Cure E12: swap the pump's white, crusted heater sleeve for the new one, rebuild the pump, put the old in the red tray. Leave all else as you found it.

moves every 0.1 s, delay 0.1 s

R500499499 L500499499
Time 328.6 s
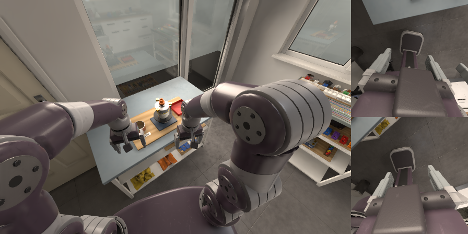C548 R514637326500600500596500527094e534535277 L453629316500600499596500527094e448537257 E485548

R500497499 L500497499
R500491499e500491500 L500491499e500491500
R500483499e500482501 L500482499e500482500
R500475500e500476500 L500475499e500477500
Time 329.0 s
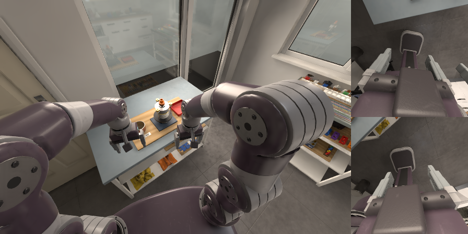C548 R514637326500600500596500527094e534536277 L453629316500600499596500527094e448538257 E485548

R500471499e501477497 L500472499e500477498
R500473499e501478497 L500473500e500477498
R500477499e500479499 L500477500e500478500
R500479500e500479501 L500479499e500479500
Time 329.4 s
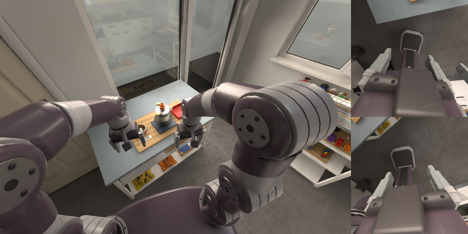C548 R514636326500600500596500527094e534536276 L453627317500600499596500527094e448538256 E485548

R500479500e500479501 L500479499e500479500
R500483499e499479503 L500482499e500479502
R500490499e498484505 L500490499e500484504
hold
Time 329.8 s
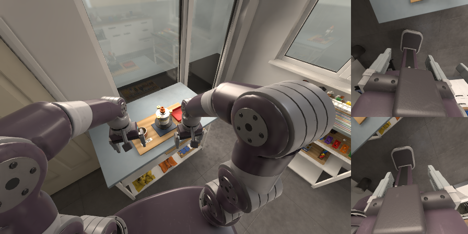C548 R514637326500600500596500527094e534536276 L453628316500600499596500527094e448538257 E485548

hold
hold
hold
L500499499
B502497501
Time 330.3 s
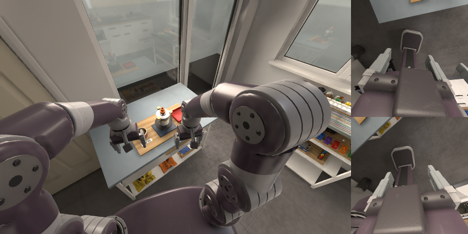C548 R514638326500600500596500527094e534535277 L453629316500600499596500527094e448537257 E485548

B506492505
B511484509
B516475514
B521467518
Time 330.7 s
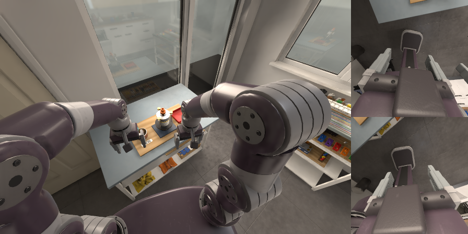C547 R515637327501600500596499527094e535535279 L453629317500600499596500527094e449537259 E485548

B526461522
B530455525
L500500501 B534450528
B537446531
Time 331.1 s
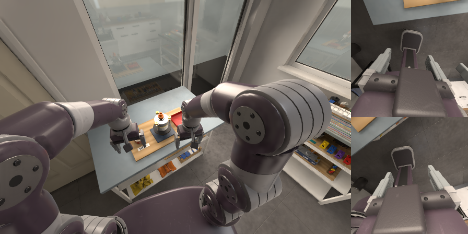C548 R514637326500600500596500527094e534535278 L453629317500600499596500527094e448537258 E485548

B540443533
B541441534
B541440534
B541441533
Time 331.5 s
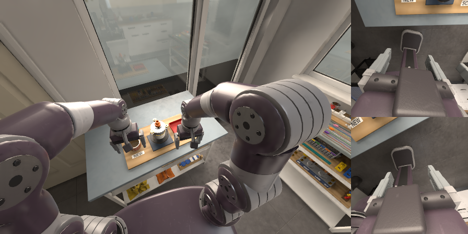C548 R514638326500600500596500527094e534535278 L453629317500600499596500527094e448537258 E485548

B540442533
B539444532
B536447530
B533452527
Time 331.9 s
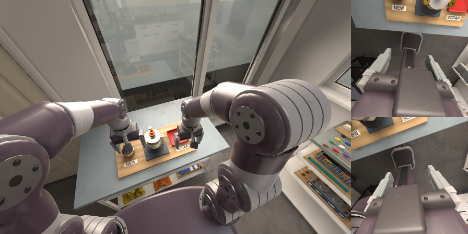C548 R514638326500600500596500527094e533535277 L453629316500600499596501527094e447537257 E485548

B529458524
B524464521
B519470517
B514478512
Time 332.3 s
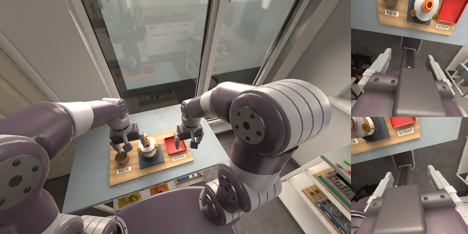C548 R514638326500600500596500527094e533535276 L452630316500600499596501527094e447537256 E485548

B510486507
hold
hold
hold
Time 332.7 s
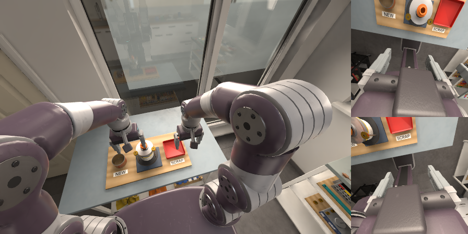C548 R514638326500600500596500527094e533535276 L452629316500600499596501527094e447537256 E485548

hold
hold
hold
hold
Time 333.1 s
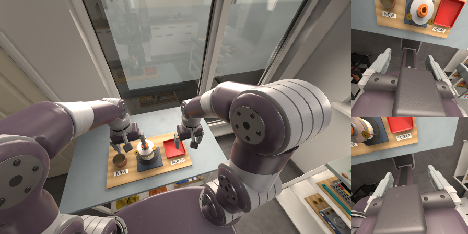C548 R514637326500600500596500527094e534535278 L453629317500600499596500527094e448537258 E485548

hold
hold
E502501
E519511
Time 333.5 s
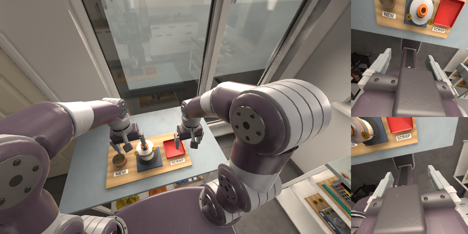C548 R514638326500600500596500527094e534535277 L453629316500600499596500527094e448537257 E485548

E546526
E573542
E584548
E571540
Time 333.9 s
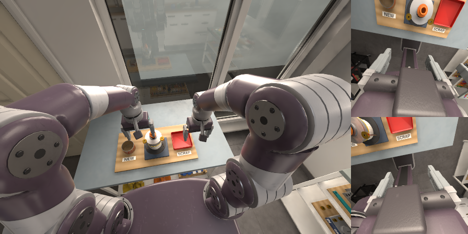C552 R528636324500600500599500513094e540533273 L466628323500600499599500513094e453535265 E493552

hold
hold
hold
hold
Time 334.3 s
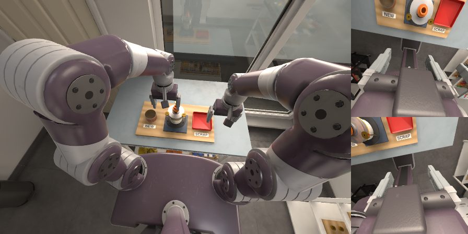C560 R550633317500600500599500489094e550530264 L490625331499600499599500489094e463532278 E507560

hold
hold
hold
R512499500 L499506504501521500460
R525499500 L499512509501542499460
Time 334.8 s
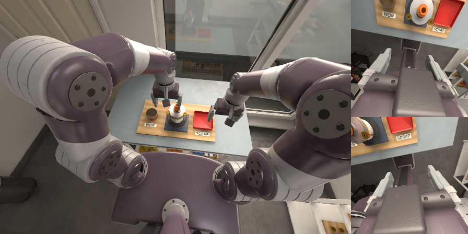C560 R551633316500600500599500489094e550530264 L491625331500600499599500486094e463532278 E507560

R540500501 L499516512501553500460
R550500502 L498516513501554500476
R555500502 L498517512501555501500
R553499501 L498517512501555501500
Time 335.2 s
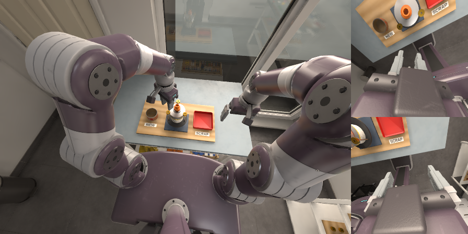C560 R568633317499600500599501489094e553530266 L490632336500600500563499422034e465534284 E507560

R543499500 L498517511501555501500
R531499499 L497518511500555500500
R516499499 L497518511501555500500
L497519511501555500500
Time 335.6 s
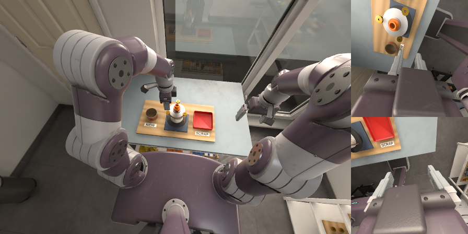C560 R584633317499600500599501489094e558532270 L489639341500600499489499401034e467537291 E507560

L497519511501555500500
L497520511501555500500
L497522511501554501500
L497524511501554501500
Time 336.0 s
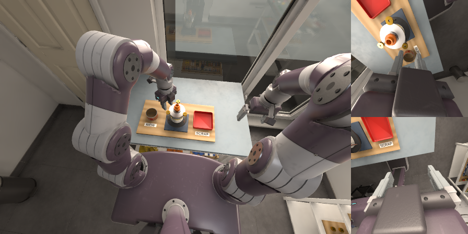C560 R585633317500600500599500489094e559532270 L488648346500600499422500437034e470541299 E507560

L498528511501554500500
L498531510501550500500
L498531506501533500500
L498527502501515500500
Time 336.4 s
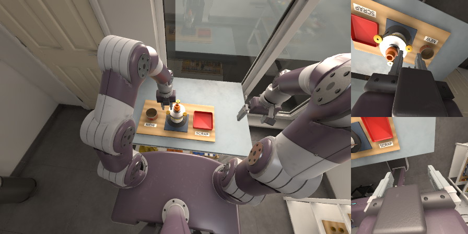C560 R585633317500600500599500489094e559532270 L488660350499600499400499504034e472548308 E507560

L499516499
L499505498501501500500
hold
L500499499
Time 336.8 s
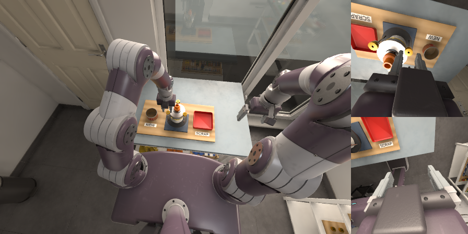C560 R585633317500600500599500489094e559532270 L487666350499600500401499512034e474552312 E507560

hold
hold
hold
R499498498
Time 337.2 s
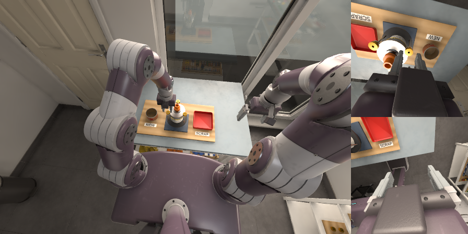C560 R585633317500600499599500489094e559532270 L488666351499600500401499512034e474552312 E507560

hold
hold
hold
hold
L500509501
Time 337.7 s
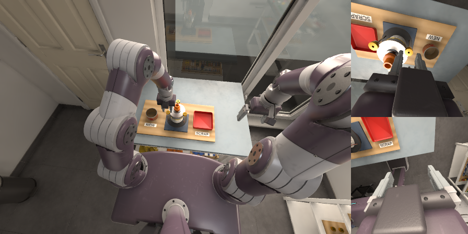C560 R585632317500600500599500489094e559532269 L488666351499600500401499512034e474552312 E507560

L500517501500500499500
L500521501
L500518500
L500512499500500500500
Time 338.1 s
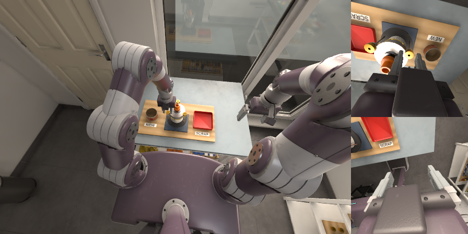C560 R585633317500600500599500489094e559532269 L488672351500600500401500512034e475556316 E507560

L499505498500500500467
hold
L499499499
hold
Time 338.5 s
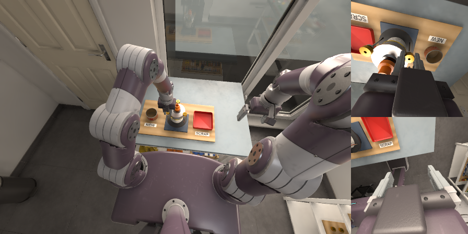C560 R585633317500600500599500489094e559532269 L488675351500600500401500512025e475558317 E507560

L499499499500496500500
L499499499500475500500
L499499499500452499500
L499499499500439499500
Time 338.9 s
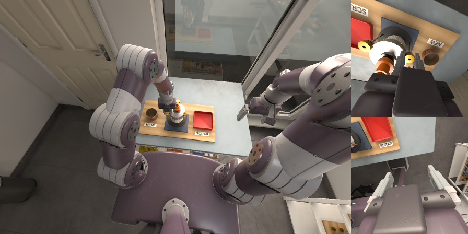C560 R585633317500600500599500489094e559532269 L488675351500600500401500489025e475558317 E507560

L499499499500437500500
L499499499500437500500
L499499499500437499500
L499499499500437499500
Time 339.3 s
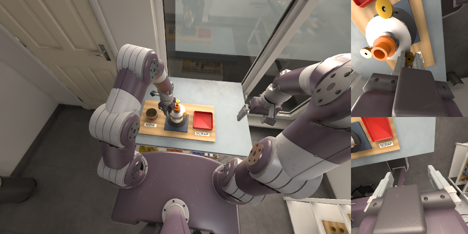C560 R585633317500600500599500489094e559532269 L488675351500600500446500416024e475558317 E507560

L499499499500437499500
L499499499500437499500
L499499499500437499500
L499499499500437499500
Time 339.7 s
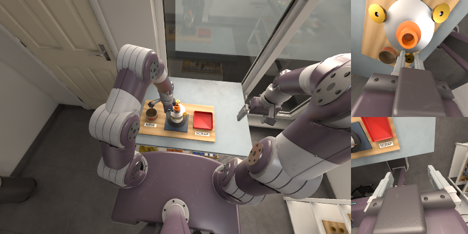C560 R585633317500600500599500489094e559532269 L488675351499600500532500405024e475558317 E507560

L499499499500437499500
L499499499500437499500
L499499499500438499500
L499499499501437499500
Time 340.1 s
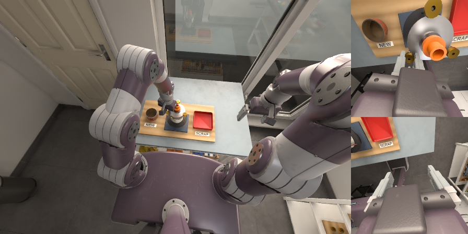C560 R585633317500600500599500489094e559532269 L488675351499600500594501466024e475558317 E507560

L499499499501437499500
L499499499500437498500
L499499499500437498500
L499499499501438499500
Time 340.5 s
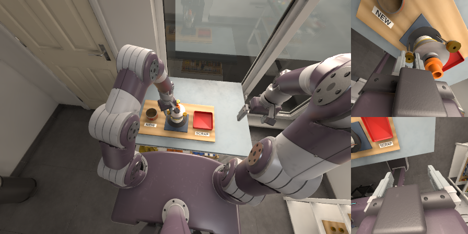C560 R585633317500600500599500489094e559532269 L488675351499600499585501553024e475558317 E507560

L499499499501437499500
L499499499501438499500
L499499499501437499500
L499499499501437499500
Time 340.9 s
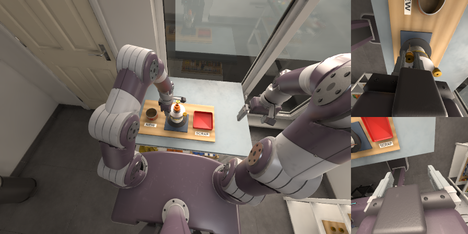C560 R585633317500600500599500489094e559532269 L488675351499600499512501599024e475558317 E507560

L499499499501437499500
L499499499500438499500
L499499499500442499510
L499499499500462499509
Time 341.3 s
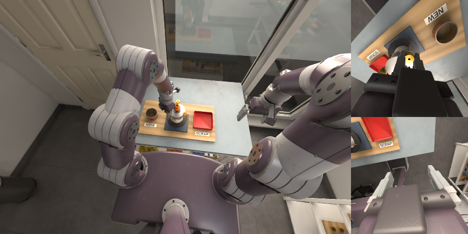C560 R585633317500600500599500489094e559532269 L488675351500600499430500572024e475558317 E507560

hold
L499499499500497500500
L500499499501504500500
L500499499501522500500
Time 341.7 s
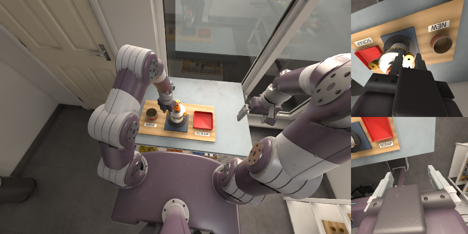C560 R585633317500600500599500489094e559532269 L488675351500600499416500554033e475558317 E507560

L500499499500542501500
L499499500500553501500
L499500499500555500500
L499500499500555500500
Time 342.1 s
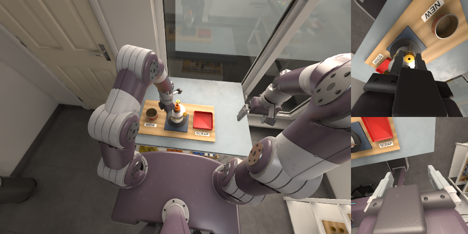C560 R585633317500600500599500489094e559532269 L488675351500600500460500592033e475558317 E507560

L499499499500555500500
L500499499500555500500
L500499499501555500500
Re499500500 L499499499501554500500e501498503
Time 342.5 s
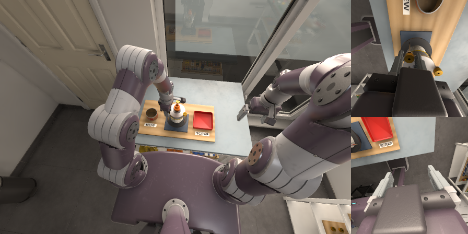C560 R585633317500600500599500489094e559532269 L488675351500600500537500593033e475558317 E507560

L499499499500554501500
L499500500500555501500
L500499500500555500500
L499499499500555500500
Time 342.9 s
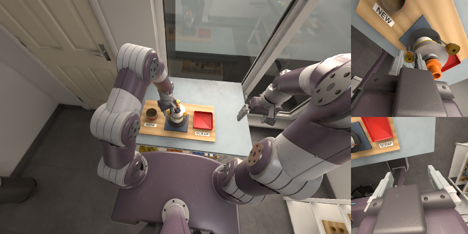C560 R585633317500600500599500489094e559532269 L488675351500600500592500540033e476558317 E507560

L499499499501555500500
L499499499501555501500
L500499499500551501467
L500499499500533500500
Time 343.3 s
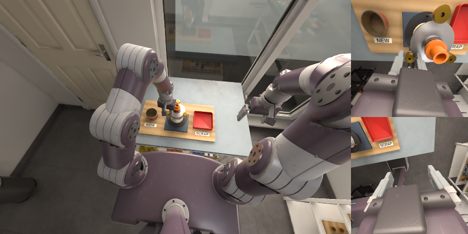C560 R585633317500600500599500489094e559532269 L488675351500600500593500464032e475558317 E507560

hold
L499500499500502500500
L499500499500496500500
L499500499500478500500
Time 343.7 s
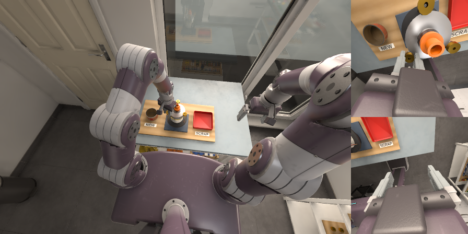C560 R585633317500600500599500489094e559532270 L488675351500600500584500446025e475558317 E507560

L499500499500458500500
L499500499500448499500
L499500499500445499500
L499500499500445499500
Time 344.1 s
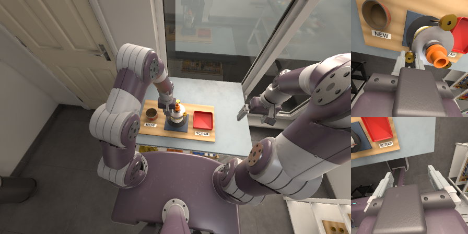C560 R585633317500600500599500489094e559532270 L488675351500600500600500502025e475558317 E507560

L499500499500445499500
L499500499500445499500
L499500499500445499500
L499500499500445499500
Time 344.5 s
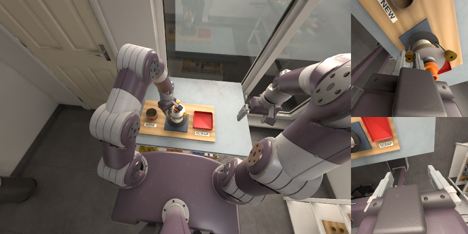C560 R585633317500600500599500489094e559532270 L488675351499600500569501572025e476558317 E507560

L499500499500445498500
L499500499501445499500
L498500499501445499500
L498500499501445499500
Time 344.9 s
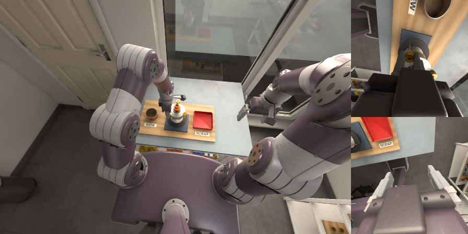C560 R585633317500600500599500489094e559532269 L488675351499600499498501600025e475558317 E507560

L498500499500446499500
L499500499500445500500
L499500499500449500500
L499500499500467500500
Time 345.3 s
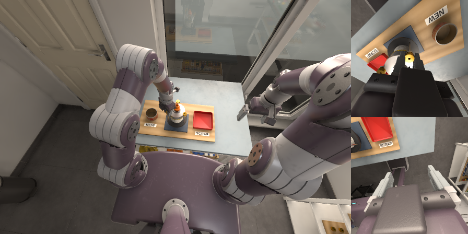C560 R585633317500600500599500489094e559532269 L488675351500600500428500570025e475558317 E507560

L499500499500487500500
hold
hold
L499500499500500500510
L499500499500500500508
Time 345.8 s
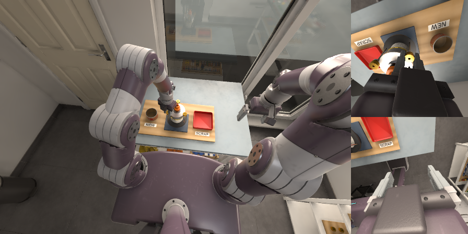C560 R585633317500600500599500489094e559532269 L488675351500600500416500554025e475558317 E507560

hold
L499499499
L499499499500513500500
L499499499500537500500
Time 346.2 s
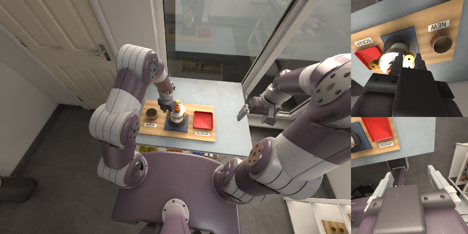C560 R585633317500600500599500489094e559532269 L488675351500600500416500554033e475558317 E507560

L499499499500555500500
L500499499501561500500
L500499499501562500500
L499499499500562501500
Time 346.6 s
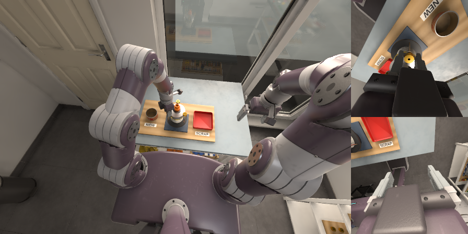C560 R585633317500600500599500489094e559532269 L488675351500600500467500594033e475558317 E507560

L499499499500562501500
L500499499500562500500
L500499499500562500500
L499499500500562500500
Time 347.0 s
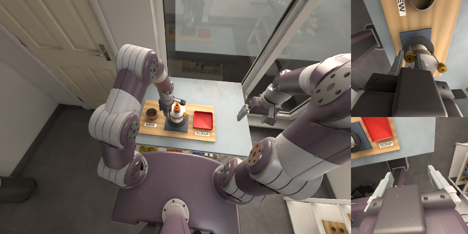C560 R585633317500600500599500489094e559532269 L488675351500600500552500585033e475558317 E507560

L499499500501562500500
L499500499501562500500
L499499499500562501500
L500499499500562501500
